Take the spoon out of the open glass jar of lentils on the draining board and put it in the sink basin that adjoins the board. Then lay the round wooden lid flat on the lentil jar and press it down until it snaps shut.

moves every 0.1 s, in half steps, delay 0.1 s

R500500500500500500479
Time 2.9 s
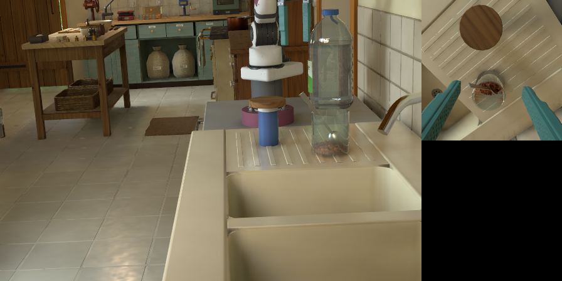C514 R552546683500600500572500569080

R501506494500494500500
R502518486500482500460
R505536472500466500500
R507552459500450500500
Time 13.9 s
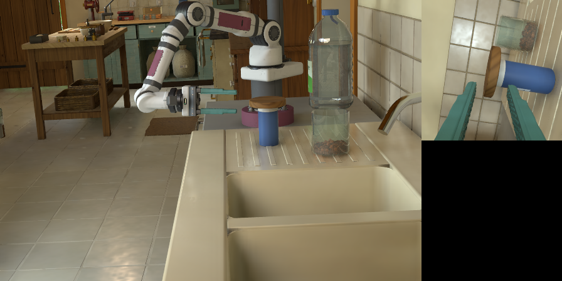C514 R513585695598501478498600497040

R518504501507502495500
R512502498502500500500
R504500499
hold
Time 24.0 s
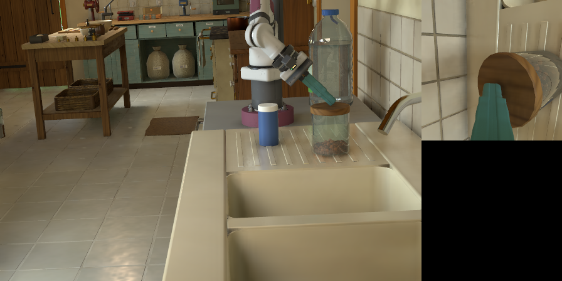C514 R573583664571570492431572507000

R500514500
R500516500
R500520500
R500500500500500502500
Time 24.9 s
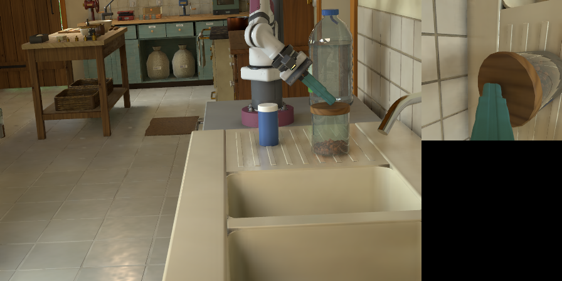C514 R573583664571570492431572507000

R496494501502500502500
R492484501
R486466502
R477452502500500502540
R469440503500500500540
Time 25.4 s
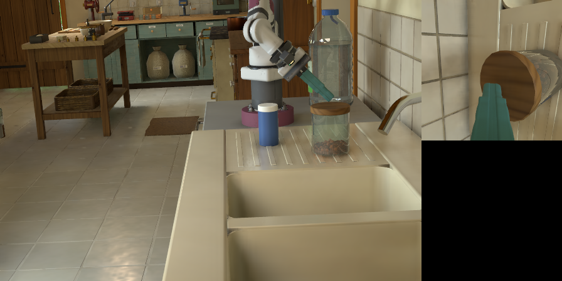C514 R571578665570571493430571508000

R463436504500500500540
R459436503500500500540
R459438503500500500540
R469452503500500500540
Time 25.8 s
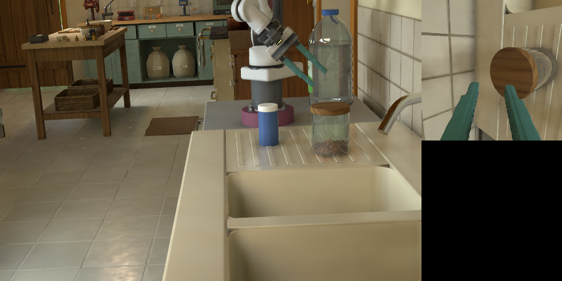C514 R563566665570571492430571508040

R481470503
R492484501
hold
R500500500
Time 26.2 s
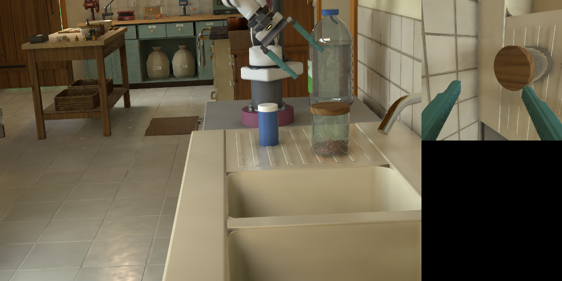C514 R558558666570571492429570508080

hold
hold
hold
hold
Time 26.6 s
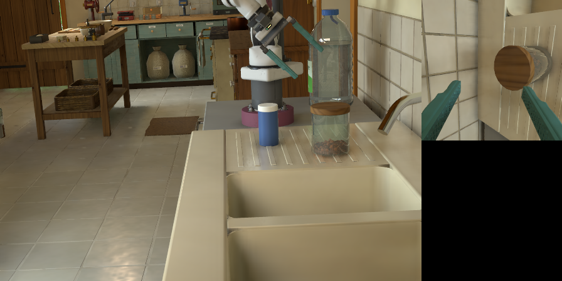C514 R558558666570571492429570508080

hold
hold
hold
hold
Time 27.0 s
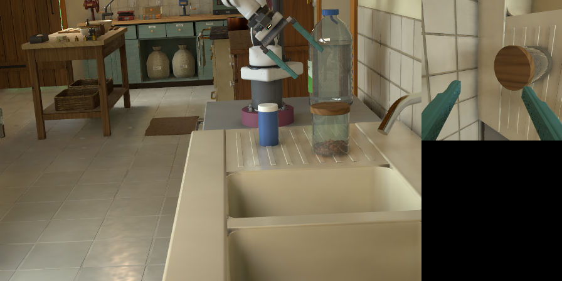C514 R558558666570571492430571508080

done
